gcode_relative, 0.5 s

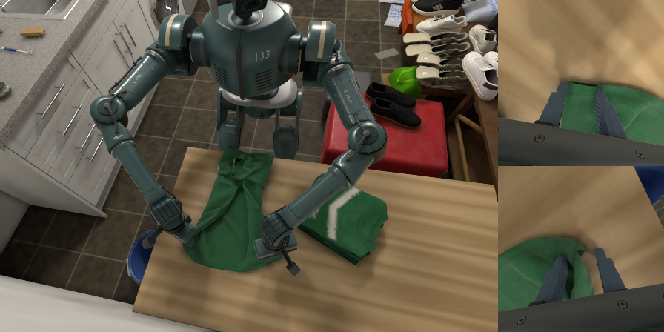R 573 -123 844, 10 1 -100, -37 -93 -5, 38. L 576 162 843, 10 0 -100, 45 -89 5, 36. Base. Camera 759 190 1738, -46 -16 -87, -19 98 -8

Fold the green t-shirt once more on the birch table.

T1 G91 G1 X-0.2 Y0.1 Z-7.0 A-0.2 B-0.3 C-0.4 S37.5
T2 G91 G1 X0.2 Y0.1 Z-6.7 A-0.3 B-0.6 C0.0 S35.8
